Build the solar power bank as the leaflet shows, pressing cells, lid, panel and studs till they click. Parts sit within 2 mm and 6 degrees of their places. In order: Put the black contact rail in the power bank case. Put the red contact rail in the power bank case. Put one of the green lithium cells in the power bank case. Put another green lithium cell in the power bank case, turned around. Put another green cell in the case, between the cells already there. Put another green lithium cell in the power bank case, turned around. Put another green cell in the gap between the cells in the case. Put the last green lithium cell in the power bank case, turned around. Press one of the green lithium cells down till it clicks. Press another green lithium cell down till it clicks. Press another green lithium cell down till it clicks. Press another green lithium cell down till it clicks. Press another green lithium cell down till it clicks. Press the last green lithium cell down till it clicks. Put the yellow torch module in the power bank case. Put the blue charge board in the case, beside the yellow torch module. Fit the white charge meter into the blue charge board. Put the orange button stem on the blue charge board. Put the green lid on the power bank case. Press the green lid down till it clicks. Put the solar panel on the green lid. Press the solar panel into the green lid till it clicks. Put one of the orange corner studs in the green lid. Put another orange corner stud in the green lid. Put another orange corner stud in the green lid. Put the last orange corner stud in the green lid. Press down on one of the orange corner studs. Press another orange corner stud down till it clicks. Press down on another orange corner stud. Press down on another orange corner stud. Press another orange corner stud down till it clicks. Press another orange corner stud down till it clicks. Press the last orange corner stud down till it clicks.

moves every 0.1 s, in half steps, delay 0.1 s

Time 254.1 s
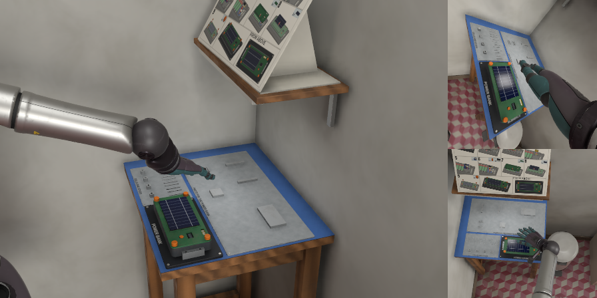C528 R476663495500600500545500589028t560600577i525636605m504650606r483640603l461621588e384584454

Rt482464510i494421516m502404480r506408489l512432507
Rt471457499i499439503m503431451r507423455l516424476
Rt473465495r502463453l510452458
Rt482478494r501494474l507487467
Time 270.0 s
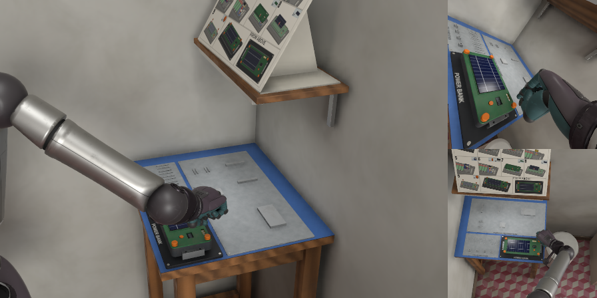C528 R493677488515594531543466584000t521544580i518548625m506543575r490540566l478539560e405590460

R502520494501500498500
hold
hold
hold
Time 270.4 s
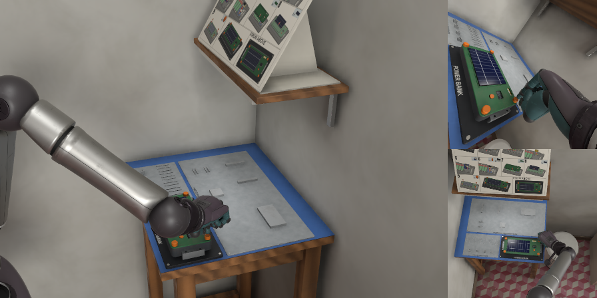C528 R494680487516594531542465584000t521544580i518548625m506543575r490540566l478539560e407590460

hold
R498504499
R499512497
R500530500
R501542503
R501540503
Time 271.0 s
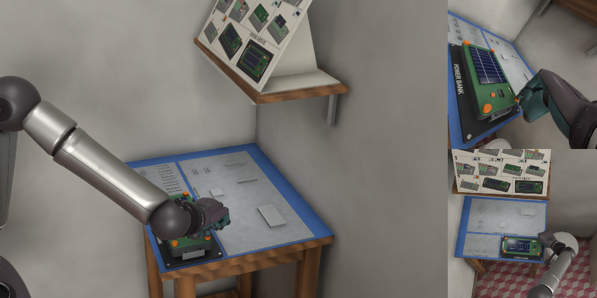C528 R494682487516594531542465584000t521544580i518548625m506543575r490540566l478539560e408591461

R501540503i499500500
hold
hold
hold
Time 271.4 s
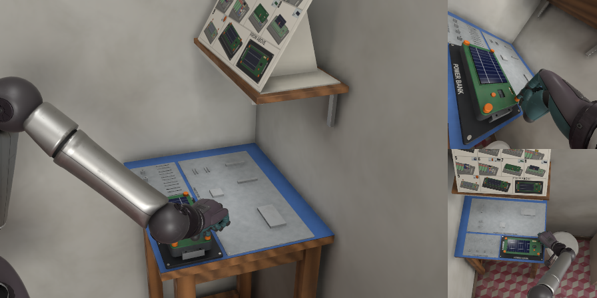C528 R494682487517593533542463583000t521544580i517548624m506543575r490540566l478539560e410591461

hold
R501540503
R499540502
hold
R499542502
hold
R499542502
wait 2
R499514502
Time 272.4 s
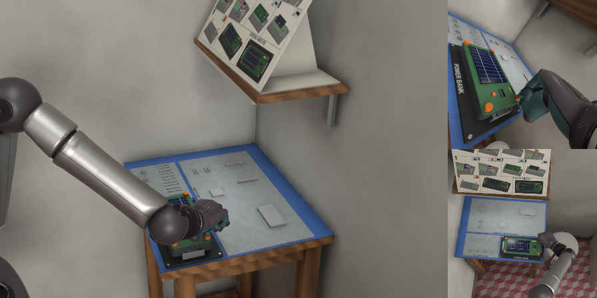C528 R493682487517593533542463583000t521544580i517549625m506543575r490540566l478539560e410591460

R501490498
R501484498487500505500
R501486498481500509500i500498499
R498488499478500510500
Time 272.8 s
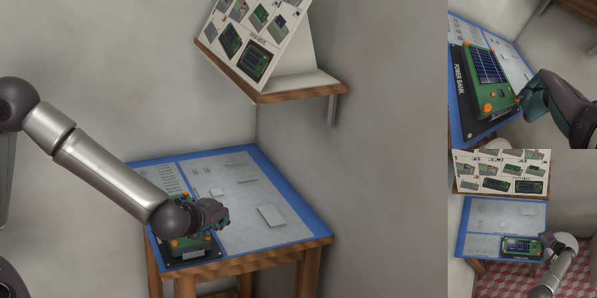C528 R494681487514595528543469585000t521544580i517547624m506543575r490540566l478539560e407590460

R498494499478500510500
hold
R499504497i500501501
R499522497
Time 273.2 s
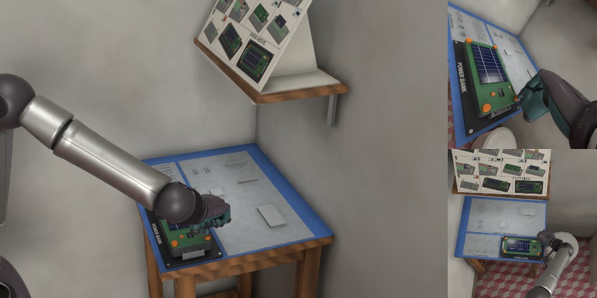C528 R493681486510598519544479587000t521544580i517548624m506543575r490540566l478539560e406590462

R499540497i500499500
R498540499i500499500
Ri500501500
hold
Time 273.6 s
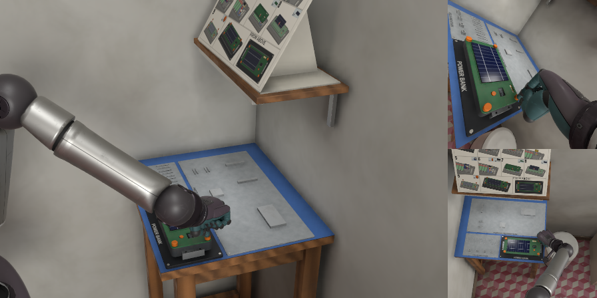C528 R493682487511597520544477587000t521544580i517547624m506543575r490540566l478539560e407590462

Ri500501500
Ri500501500
hold
R497522497
R497498497
R483482493
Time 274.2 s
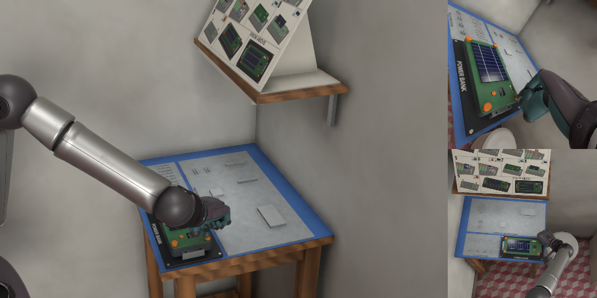C528 R493682486510597520544478587000t521544580i517547624m506543575r490540566l478539560e407590462

R459474485i500501500
R429474477i499501500
R407486468i500501500
R408500471
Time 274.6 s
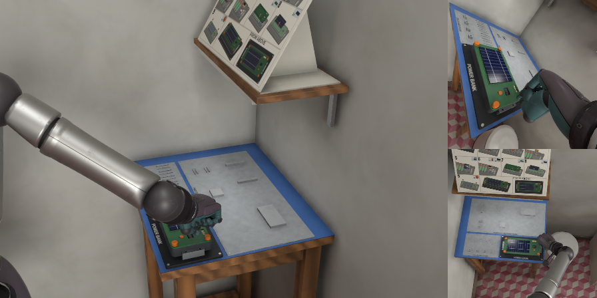C528 R486679484510598519544479587000t521544580i518545624m506543575r490540566l478539560e400588459

R428510476i500501500
R454524485499500502500
R478544491i500501500
R492548494
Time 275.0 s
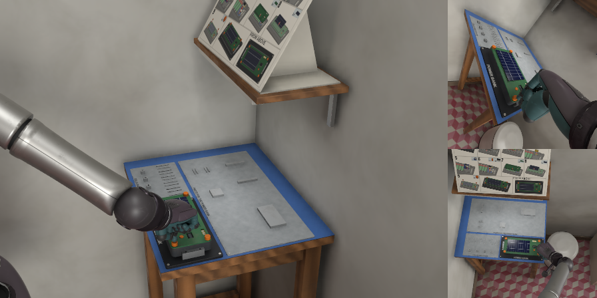C528 R475682481510598519544479587000t521543580i518544623m506543575r490540566l478539560e391585455

R497538497i500501500
hold
hold
Ri499502501
hold
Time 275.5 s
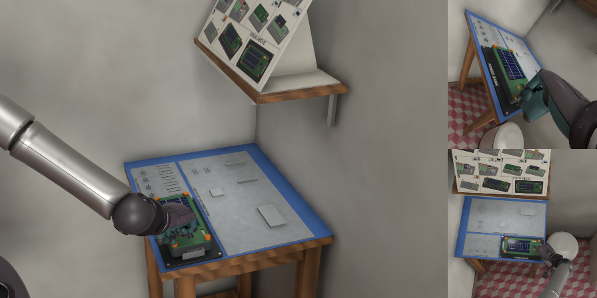C528 R475682480510597520544477587000t521543581i518545623m506543575r490540566l478539560e392585455

R498532499i499503501
R500510500i499505501
R500484500
R500458496495500502500i499504501
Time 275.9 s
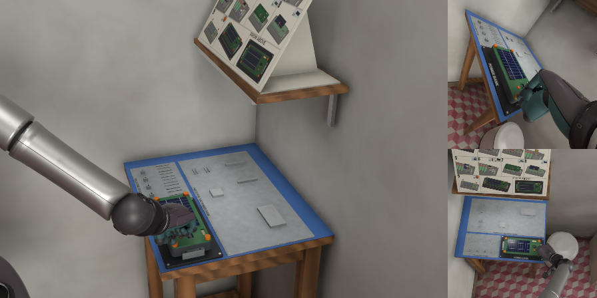C528 R475682480510598520544478587000t521543581i517546624m506543575r490540566l478539560e391585454

R501436487495500502500
R504426465487500505500i500501501
R507428440479500509500i500501500
R510438428476500512500i500501500
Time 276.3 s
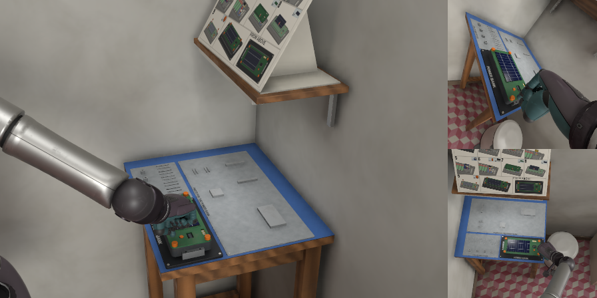C528 R475673477507599515544484588000t521544580i517547624m506543575r490540566l478539560e385584452

R508448428476500512500
R507464442481500509500i500499500
R504474458486502507500
R503486477i500500501
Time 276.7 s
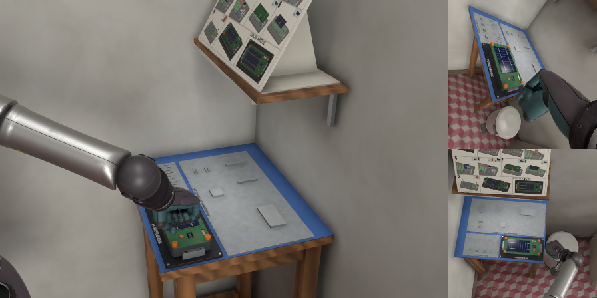C528 R476665467502600503545496589000t521544580i517548624m506543575r490540566l478539560e385584451

R500494489497500503500
hold
hold
hold
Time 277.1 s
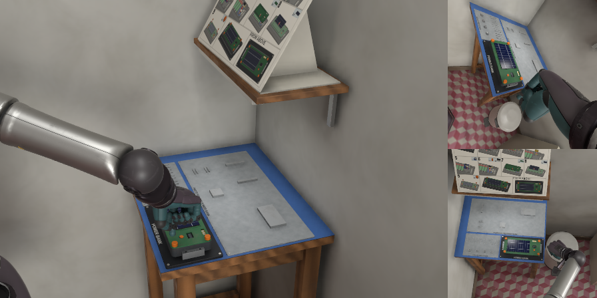C528 R476663464500600500545500589000t521544580i518547624m506543575r490540566l478539560e385584452

hold
Rt500501507i499510503m500500504r500500501
Rt498493528i498529505m499502521r500499513l501498505
Rt496469542i501545503m498523542r499507537l500501526
Rt495451533i503542498m498555543r497544552l497525546
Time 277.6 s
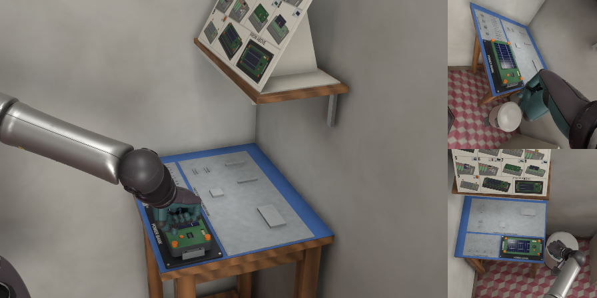C528 R476663464500600500545500589000t520544592i516559628m506543582r490539570l478538561e385584452

Rt496453513i504530495m499552526r498561540l493555538
Ri503516496m500538507r499550515l494562513
Rt500488498m500516500r500526500l498536497
Rr500512498l501514495
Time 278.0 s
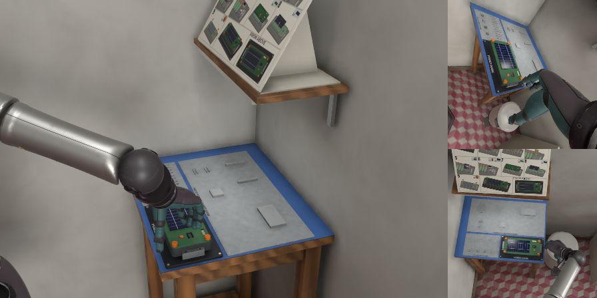C528 R476663464500600500545500589096t515490623i520602625m504602626r488598623l471596607e385584452

Rl501506497
hold
hold
hold
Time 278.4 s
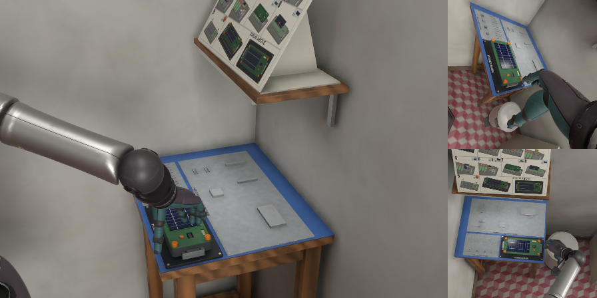C528 R476663464500600500545500589096t515488623i521603625m504606626r488606622l472603603e385584452

hold
hold
hold
hold
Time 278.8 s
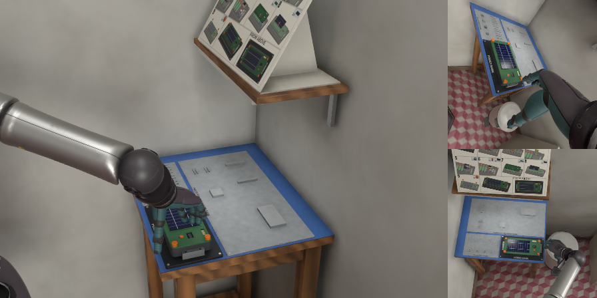C528 R476663464500600500545500589096t515488623i521603625m504606626r488606622l472603603e385584452

hold
hold
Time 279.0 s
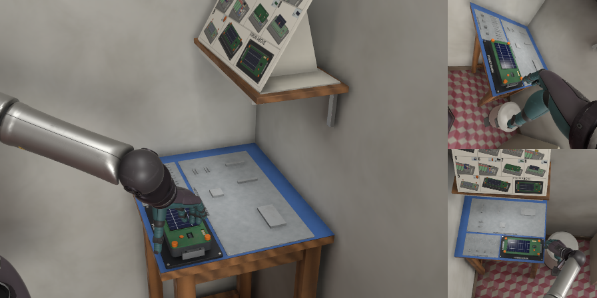C528 R476663464500600500545500589096t515488623i521603625m504606626r488606622l472603603e385584452

hold
hold
hold
hold
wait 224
done
